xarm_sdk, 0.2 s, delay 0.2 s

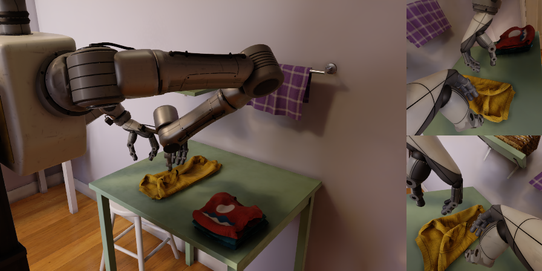R 496 -26 123, -3 7 -100, 93 38 0, 39, tips 14 23 134, 25 78 135, 7 79 136, -11 79 131. L 469 100 122, -4 -5 -100, -75 67 0, 40, tips 14 -23 134, 25 -78 135, 7 -79 136, -11 -79 131. Base. Camera -285 -814 662, 72 59 -36, 64 -77 0
right.set_servo_cartesian([496.5, -25.9, 122.6, 179.8, -4.3, 112.3])
right.set_gripper_position(320)
right.move_thumb(14.1, 23.2, 133.8)
right.move_index(24.9, 78.4, 135.5)
right.move_middle(6.6, 78.6, 135.6)
right.move_ring(-11.3, 79.3, 131.2)
left.set_servo_cartesian([469.5, 100.4, 122.0, 179.9, -3.7, -131.7])
left.set_gripper_position(326)
left.move_thumb(14.0, -22.6, 134.2)
left.move_index(24.6, -78.5, 135.1)
left.move_middle(6.7, -78.8, 135.6)
left.move_ring(-11.3, -79.1, 131.4)
base.move(0.0, 0.0, 0.0)

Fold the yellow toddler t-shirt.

right.set_servo_cartesian([463.8, -11.3, 77.1, 179.8, -5.5, 113.1])
right.set_gripper_position(316)
right.move_thumb(14.1, 23.3, 133.8)
right.move_index(24.8, 78.4, 135.5)
right.move_middle(6.3, 78.2, 135.3)
right.move_ring(-11.2, 79.4, 131.2)
left.set_servo_cartesian([462.1, 88.5, 77.2, 179.8, -5.3, -119.5])
left.set_gripper_position(327)
left.move_thumb(14.1, -22.5, 134.2)
left.move_middle(6.7, -78.1, 135.8)
base.move(0.3, 0.0, 0.0)
